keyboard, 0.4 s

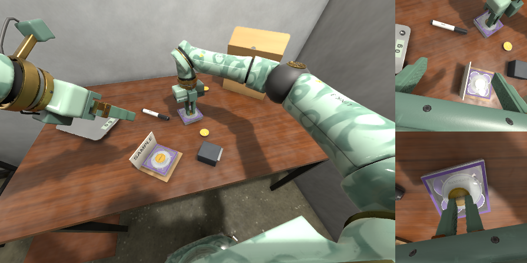R -30 389 412, 4 100 -9, 91 1 42, 14. L -207 214 232, 22 81 54, 93 -1 -36, 104. Base. Camera 425, 0 79 62, 100 0 0

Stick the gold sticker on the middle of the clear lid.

R> a1 f1 i2 l4 x1
